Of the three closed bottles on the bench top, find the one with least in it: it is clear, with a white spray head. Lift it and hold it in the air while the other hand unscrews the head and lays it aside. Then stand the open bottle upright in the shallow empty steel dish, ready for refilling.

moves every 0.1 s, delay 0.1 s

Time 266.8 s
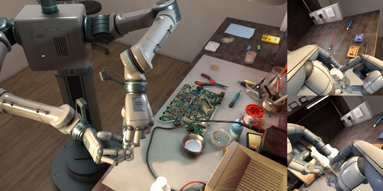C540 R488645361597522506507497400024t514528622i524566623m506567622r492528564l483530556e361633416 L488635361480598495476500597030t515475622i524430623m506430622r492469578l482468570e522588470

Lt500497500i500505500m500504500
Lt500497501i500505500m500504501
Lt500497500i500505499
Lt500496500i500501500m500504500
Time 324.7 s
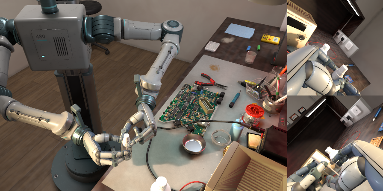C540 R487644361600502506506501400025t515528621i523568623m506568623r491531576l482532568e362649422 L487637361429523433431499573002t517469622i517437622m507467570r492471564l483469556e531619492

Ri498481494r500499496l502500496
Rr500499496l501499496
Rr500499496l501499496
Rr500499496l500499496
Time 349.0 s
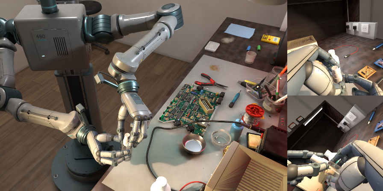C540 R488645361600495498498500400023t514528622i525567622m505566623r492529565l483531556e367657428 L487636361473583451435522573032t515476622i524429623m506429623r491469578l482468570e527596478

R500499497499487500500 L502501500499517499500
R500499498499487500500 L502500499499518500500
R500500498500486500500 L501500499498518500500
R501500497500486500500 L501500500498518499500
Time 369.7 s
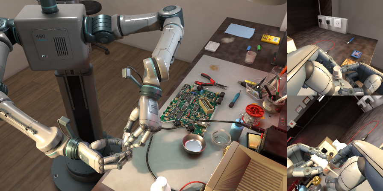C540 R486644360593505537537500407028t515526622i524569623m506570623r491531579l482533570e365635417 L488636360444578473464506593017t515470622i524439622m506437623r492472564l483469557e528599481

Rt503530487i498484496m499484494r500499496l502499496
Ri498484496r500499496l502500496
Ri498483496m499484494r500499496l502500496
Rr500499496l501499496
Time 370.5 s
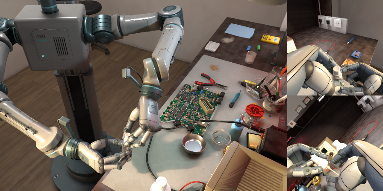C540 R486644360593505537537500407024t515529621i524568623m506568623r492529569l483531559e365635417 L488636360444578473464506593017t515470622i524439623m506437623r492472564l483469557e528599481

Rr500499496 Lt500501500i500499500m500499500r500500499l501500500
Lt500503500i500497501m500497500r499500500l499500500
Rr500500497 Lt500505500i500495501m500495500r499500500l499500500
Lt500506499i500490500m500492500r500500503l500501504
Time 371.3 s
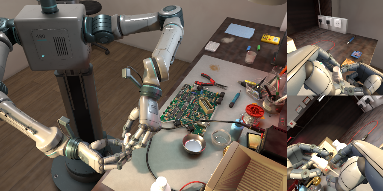C540 R486644360593505537537500407024t515529621i524568623m506569623r492528566l483531557e365635417 L488636360444578473464506593032t515476622i524429623m506430623r492470573l482469564e528599481

Lr500499503l500498504
R501500500500500498500 L500500501498500502500t500499500
R502501500501500495500 L500501502496500504500r499499503l500499502
R502502501502500495500t504528488r500501497 L501501503494500505500r499500502l500500502
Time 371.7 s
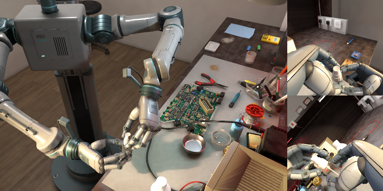C540 R487644360593502537537499407024t515529621i524568623m506569623r492528566l483531557e366637418 L488636360441576471464508593030t515475622i524430623m506430623r492469576l482468568e529601482

R501502501501500495500 L501501503494500505500r500500502
L500500502496500504500r500500501
R500500500501500499500 L500500500498500502500l501500501
Ll501500501
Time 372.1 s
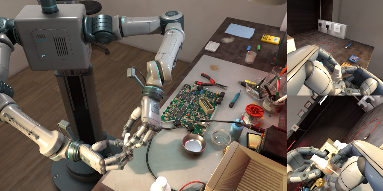C540 R487644360593497538537498407024t515529621i524568623m506568622r492529565l483531557e367640419 L488636361437570466463511592030t515475622i524430623m506430623r491469578l482468569e530605484

R500500500500500500500 L500500500
Rt504531486i497482495m499483493 Lt500497500i500502500m500503500
Rt505535483i497479494m499481492 L500501500t500496500i500503500m500505500
Rt505536482m499480492 L501501500t500496500i500503500
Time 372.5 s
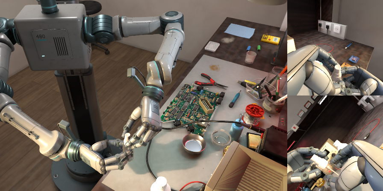C540 R487644360593497538538499407024t515529621i524568623m506568622r492529564l483531557e367640419 L488636361437570466463512592028t515474622i524431623m506431623r491469578l482468570e530606485

Lt500496500i500503500m500505500
Lt500496500i500503500m500505500
Lt500496500i500503500m500500499
Lt500499500i500504500m500499500
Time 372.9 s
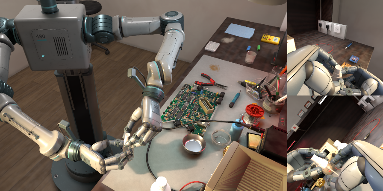C540 R487644360593497538538498407024t515529622i524568623m506568623r492529564l483531557e367640419 L488636361437570466463512592019t515470622i524435623m506435623r491469578l482468570e530606485

Lt500501500i500504500
Lt501490497i499504499m500507498r500500498
Lt502479492i498509498m499512496r500501496l501501497
Lt502481493i498508498m499510496l502501496
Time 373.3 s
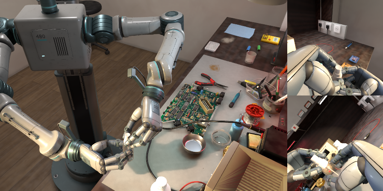C540 R487644360593497538538498407024t515529622i524568623m505568623r492529564l483531557e367640419 L488636361437570466463512592017t516468622i524436623m506435623r491469577l482468569e530606485

Lt502480492i498510497m499511496r500501496
Lt502477490i498513496m500513495r500501496l502500496
Lt502475489i498514496m500514494r500501496l501501496
Lr500501496l501501496
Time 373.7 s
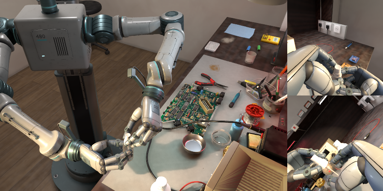C540 R487644360593497538538499407024t515529622i524568623m505568623r492529564l483531557e367640419 L488636361437570466463512592015t515467621i523437623m506436623r492470574l483469565e530606485

Li498513496r500501496l501501496
Lr500501496
hold
Lr500501496l500499498
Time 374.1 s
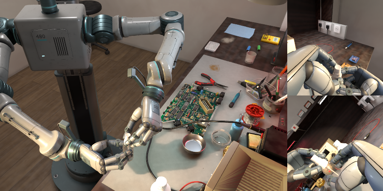C540 R487644360593497538537499407024t515529622i524568623m505568623r492529564l483531557e367640419 L488636361437570466463512592015t515467621i523437622m506436623r492471570l484470560e530606485

hold
Lr500500496
Lr500500496l500499499
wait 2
R500500501500507500500 L500502502500492500500
R499500502500515500500 L499503503499485499500
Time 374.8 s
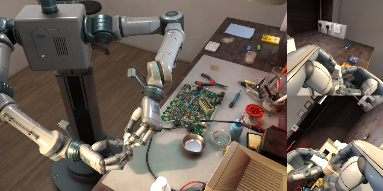C540 R487644360593497538537499407024t515529622i524568623m505568623r492529564l483531557e367640419 L488636361437570466463512592015t515467621i523437622m506436623r492472565l483469557e530606485

R498499503500518500500 L498502504498482499500t504472486i498514495m499516493r500499498
R498499503500518500500 L498502503499481499500t506469484i497517495m499519491
R499501503500518500500 L498503502499480499500t508467482i497519494m499523489
R499501503501518499500 L497503502499480499500i497516495m500525488
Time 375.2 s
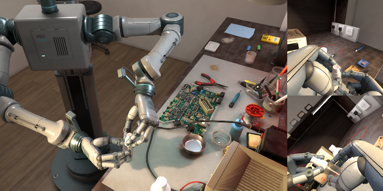C540 R487644361599498515515498401024t513529621i524567623m505569623r492529564l483531557e363650423 L488637362448570451443514581013t512465620i523439622m505433624r492471564l483469556e530608487

R499500503501518499500t508534483m500478490 L497502503499480500500t510469483i498517494
R500500504500518500500 L496502502500480500500t512469483i497517494m502523488e496480485
R500501504500518500500 L497501501500481500500m506519490e492475479
R501501504501518499500t512533484i497479493m498476489e523514523 L497501499500481500500t515470484i495518493
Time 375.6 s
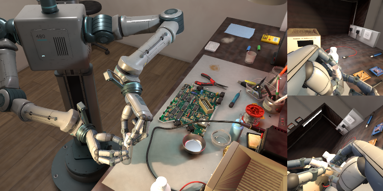C540 R487644361599498488488498401023t510531620i524567623m508571624r492529564l483531557e369663434 L487637363464570438422514561009t507463619i525439622m500438622r492471564l483469556e529602482

R502500505501519499500e521506515 L497500498500480501500
R502499505500517500500e518500509 L497500498500482501500t516473485i496519492
R503499505500511499500e512499505 L498499499500488500500i497521492m503514492
R503499504e506499502 L500501499500495500500t518474486i498523491m503512494
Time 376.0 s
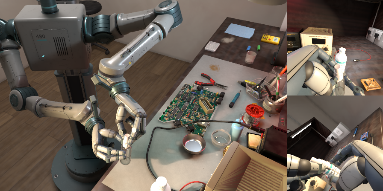C540 R486644361593498463462498407023t513531621i525568623m509570623r492529564l483531557e378666440 L486637362481570431409513539005t506460618i523437622m502443620r492471564l483469556e523590472

hold
Rt510532484m496475488 Lt512473485i496518494
Rt509531485m496476489 L500500498t510473486i492515495m500510495
Rt509529487i496478494 Lt508482492i492510497m500503498r500500502l501500503
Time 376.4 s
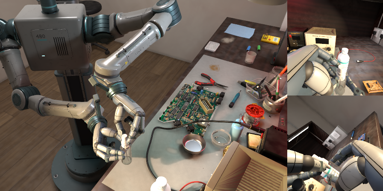C540 R486644361591497459459499409024t515531621i525569623m508570623r492529564l483531557e379666441 L487638362484570431407513535003t510460618i530439622m506445619r492471564l483469556e522588471

Rt507529487i497479494m500480491 Lt506504501i497499499m501490501r499499506l501501507
Rt503529487m501484493 Lt504521504i499490500m501482504r499500509l499499509
Rt500529488m501486494 Lt504525505i499489500m501481504r499498510l499499511
Rt499529488i498480495 Lt503525503i499489500m500487502
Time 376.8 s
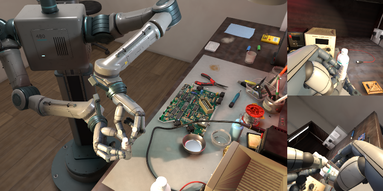C540 R487644362591497459459499409023t521529622i524569623m506566622r492529564l483531557e379666441 L487637362484570430407513535020t514467620i524431622m506434621r492471572l483469563e522588470

Lt501509501i499495500m500494501r500498504l500499505
Rt499529487i497482495 Lt500501500i500499500r500499502
Li500501500l500499502
Ri498483495m499487495
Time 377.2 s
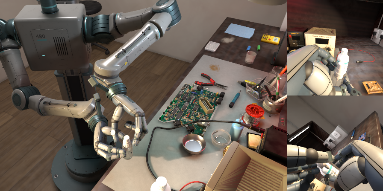C540 R487644362591497459459499409024t520528622i524568623m507566622r492529564l483531557e379666441 L486638362484570430407513535043t515483622i524424623m506425623r491469578l482468569e522588470

Li500501500
Rt500529488 L500498500t500499500
L501496502
L505496511500501501500
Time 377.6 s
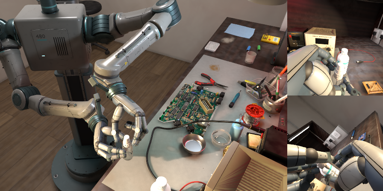C540 R487644362591497459459499409024t518528622i524567623m506567622r492529564l483531557e379666441 L487637362484570430407514535041t515481622i524425623m507425623r491468579l482468570e522588471

L509498520499504502500
R501500500499496500500 L511500517498509504500e521548537
R501499499499492500500e488496489 L512502509497513506500e517560536
R499500496500488500500t501529487i498484496 L511504502497515507500
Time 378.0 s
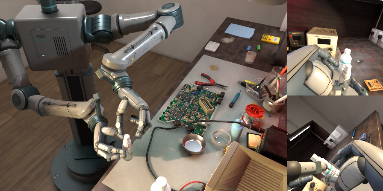C540 R487644362593496463463498407024t517528622i524567623m506567622r492529564l483531557e377665439 L490636368475568431410510543040t515480622i524425623m507425623r491468579l482468570e530606485

R498500495501484500500 L509503499497516507500
R499500496500482500500 L509503498496516507500
R499498497499482500500 L510503499496516507500e498528520
R500499497500482500500 L510503499496515507500e497518514
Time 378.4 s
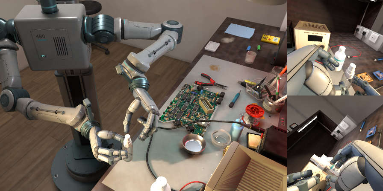C540 R487644361599497486486498401024t516528622i524567623m506567623r492529564l483531557e368661431 L493637368452560436422504563040t515480622i524425623m507425623r491468579l482468570e530623495

R500499496500481500500 L509503498496515507500
R500499496500481500500 L507501498496514507500
R500500496500482500500 L506502499497512506500
R500500496500483500500 L506501499497510505500
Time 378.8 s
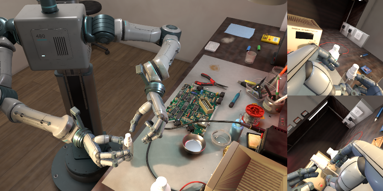C540 R487644361599497510510498401024t516528622i524567623m506567623r492529564l483531557e364652424 L496637368436552444435501576040t515480622i524425623m507425623r491468579l482468570e530626498

R501500497500483500500 L505501499498509504500
R501499498500486500500 L502501499499505502500
R500499498500491501500 L500501500
R500500499500495501500
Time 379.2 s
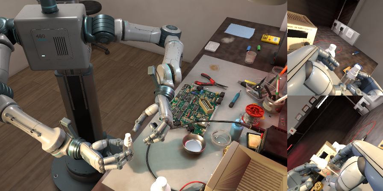C540 R487644360594496533533499406024t516528622i524567623m506567623r492529564l483531557e366643420 L498638367427547451445500583040t515480622i524425623m507425623r491468579l482468570e530626497

R500500500t501529488
L500500500
hold
hold
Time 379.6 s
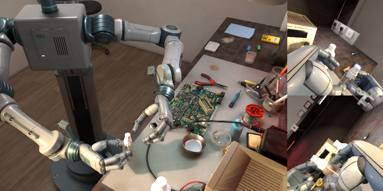C540 R487644360593497538537499407024t514528622i524567623m506568623r492529564l483531557e367641419 L498638367427547451445500583040t515480622i524425623m507425623r491468579l482468570e530626497

Lt500503500i499496500m499503499
Lt500512502i497486500m499513495
Lt500522501i494477498m499527482
Rt504528488i498485496m499484493 Lt500525500i493476496m500534468
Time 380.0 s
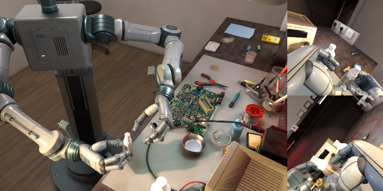C540 R487644360593497537537499407024t514528622i524567623m506568623r492529564l483531557e367641419 L498638367427547451445500583043t515483623i523421623m506429622r491468579l482468570e530626497

Lt500520498i496484496
Li496492497m500513480
Lm501504491
hold
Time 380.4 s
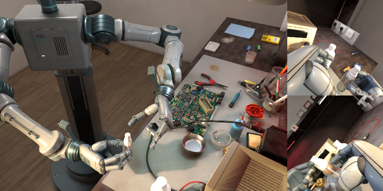C540 R487644360593497537537499407024t514528622i524567623m506568623r492529564l483531557e367641419 L498638367427547451445500583064t515509622i517397619m506462591r491468579l482468570e530626497

Lt500494500i499505502
Lt500488500i499510503
Lt500488500
Rt505529488m500485494 Lt500490499i500508502
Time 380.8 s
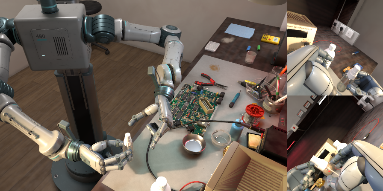C540 R487644360593497537537499407024t514528622i524567623m506568623r492529564l483531557e367641419 L498638367427547451445500583054t515502622i515403621m506463587r491468579l482468570e530626497

Lt500490492i500509495
Lt500489486i500512487
Lt501490486i501512483
Lt501489489i502510487
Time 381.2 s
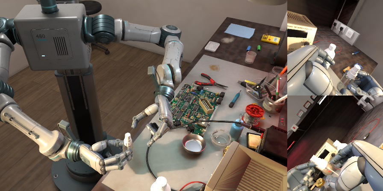C540 R487644360593497537537499407024t515528622i524567623m506568623r492529564l483531557e367641419 L498638367427547451445500583036t515490616i515414618m506463587r491468579l482468570e530626497

Lt500498498i501500500
Lt501491498i501507499m500501497r500501497l501501498
Lt500497498i500503498m501500500r500500499l500500501
Li500502496m500500501l500500501
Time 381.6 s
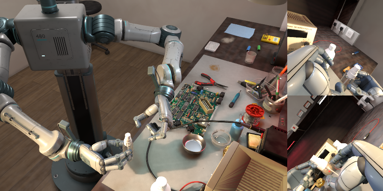C540 R487644360593497537537499407024t515528622i524567623m506568623r492529564l483531557e367641419 L498638367427547451445500583025t516482607i516421609m506464586r491468578l482468570e530626497

Lt500500499i500501498
hold
hold
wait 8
L496500497
